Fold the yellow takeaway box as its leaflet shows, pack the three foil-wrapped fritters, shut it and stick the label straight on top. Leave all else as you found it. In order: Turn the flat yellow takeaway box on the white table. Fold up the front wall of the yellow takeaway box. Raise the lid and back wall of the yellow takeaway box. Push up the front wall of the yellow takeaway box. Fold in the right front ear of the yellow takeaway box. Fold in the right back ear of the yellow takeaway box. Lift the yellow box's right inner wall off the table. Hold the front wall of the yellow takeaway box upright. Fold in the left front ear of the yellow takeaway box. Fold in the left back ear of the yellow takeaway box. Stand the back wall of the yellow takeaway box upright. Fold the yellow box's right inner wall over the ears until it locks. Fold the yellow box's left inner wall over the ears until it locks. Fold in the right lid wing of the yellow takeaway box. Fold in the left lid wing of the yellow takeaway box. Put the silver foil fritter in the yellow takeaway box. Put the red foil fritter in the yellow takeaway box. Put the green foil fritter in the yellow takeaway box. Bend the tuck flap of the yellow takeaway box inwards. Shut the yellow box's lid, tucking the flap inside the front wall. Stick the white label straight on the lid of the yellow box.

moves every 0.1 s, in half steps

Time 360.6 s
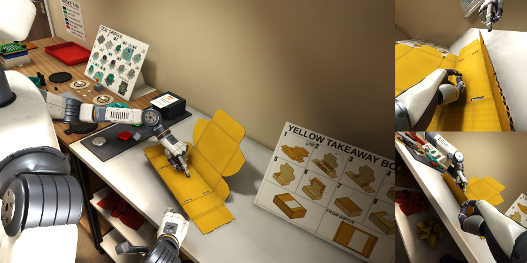C536 R493687385506591541513459590000t532578595i528610621m505540564r490538559l478538554e447657273 L494692458521596483425527561000t533422595i528390621m505460564r490462559l478462555e387650486

R557530512500484500500e577500512
R560524515500484502500
R557506520500484500500
R556490526500486500500
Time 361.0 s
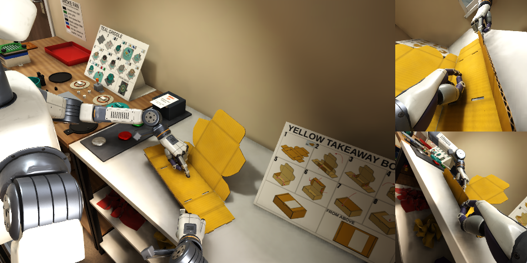C536 R504691388501591541502459591000t532578595i529609621m505540564r490538559l478538554e462657276 L494692458521596483425527561000t533422595i529390621m505460564r490462559l478462555e387650486

R550482537500484500500
R541480547500482500500
R527484557500480500500i499501500 Li500510503
R512488562500480500500
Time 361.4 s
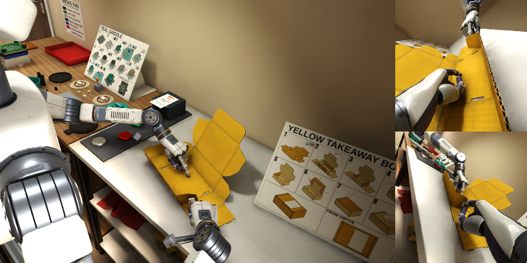C536 R511687398496591541490459591000t532578595i529608622m505540564r490538559l478538554e476659285 L494692458521596483425527561000t533422595i529390621m505460564r490462559l478462555e387650486

R493496562500480500500
R480502559500480500500i500503499
R462510547500480500500i500504499
R451514531500480500500
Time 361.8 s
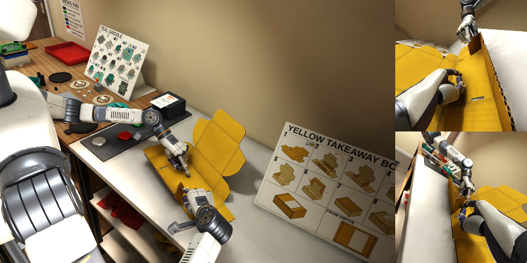C536 R506688408490591540477459588000t532578595i528610621m505540564r490538559l478538554e482663297 L494692458521596483425527561000t533422595i529390621m505460564r490462559l478462555e387650486

R462514515i501503499
hold
R520496494500504502500
R549486482500508502500i501500500
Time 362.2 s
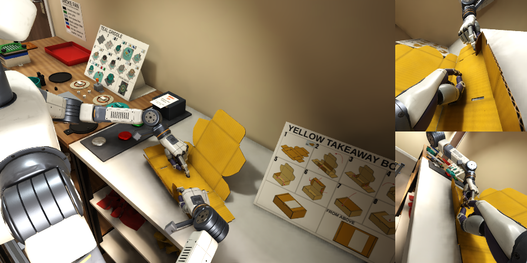C536 R505688409489591539476459588000t532578595i529612621m505540564r490538559l478538554e482663298 L494692458521596483425527561000t533422595i529390621m505460564r490462559l478462555e387650486

R559488461500508500500
R554496446i500498501
R554504448500504500500
R564508458500506500500
